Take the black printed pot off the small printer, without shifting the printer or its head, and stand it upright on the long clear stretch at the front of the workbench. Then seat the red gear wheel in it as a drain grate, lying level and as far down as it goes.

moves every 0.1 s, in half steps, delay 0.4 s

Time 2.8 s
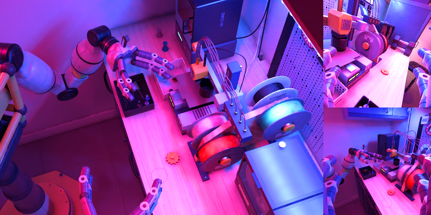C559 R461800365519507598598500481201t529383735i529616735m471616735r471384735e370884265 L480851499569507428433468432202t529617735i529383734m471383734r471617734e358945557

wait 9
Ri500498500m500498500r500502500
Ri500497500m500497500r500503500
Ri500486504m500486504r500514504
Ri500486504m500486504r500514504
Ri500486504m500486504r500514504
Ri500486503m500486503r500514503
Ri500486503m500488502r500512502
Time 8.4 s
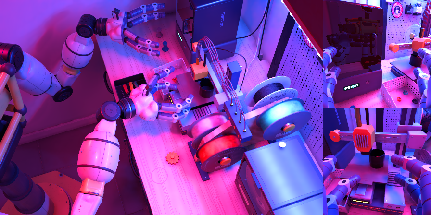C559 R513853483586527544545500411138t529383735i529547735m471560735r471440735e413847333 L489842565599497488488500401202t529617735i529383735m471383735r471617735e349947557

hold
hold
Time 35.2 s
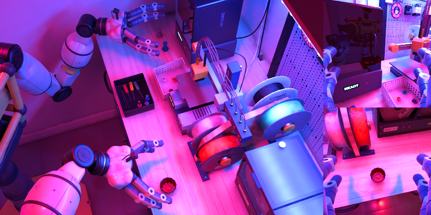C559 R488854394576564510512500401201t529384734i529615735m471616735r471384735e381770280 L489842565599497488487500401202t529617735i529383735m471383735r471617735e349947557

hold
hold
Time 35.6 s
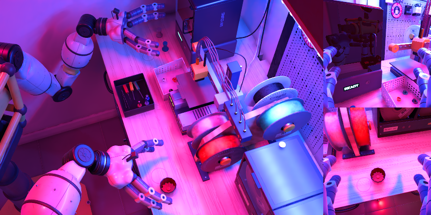C559 R488854394576564510512500401201t529383734i529617734m471617734r471383735e381769280 L489842565599497488488500401202t529617735i529383735m471383735r471617735e349947557

hold
hold
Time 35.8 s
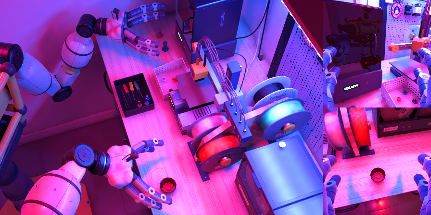C559 R488854394576564510512500401201t529384735i529617734m471617734r471383735e381769280 L489842565599497488488500401202t529617735i529383735m471383735r471617735e349947557

hold
hold
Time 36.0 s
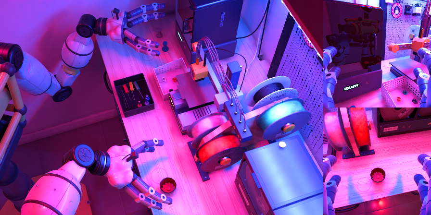C559 R488854394576564510512500401201t529383735i529617734m471617734r471383735e381769280 L489842565599497488488500401202t529617735i529383735m471383735r471617735e349947557

hold
hold
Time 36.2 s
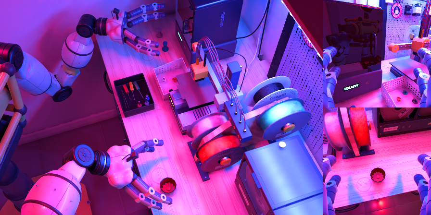C559 R488854394576564509512500401201t529383735i529617734m471617734r471383735e381769280 L489842565599497488488500401202t529617735i529383735m471383735r471617735e349947557

done
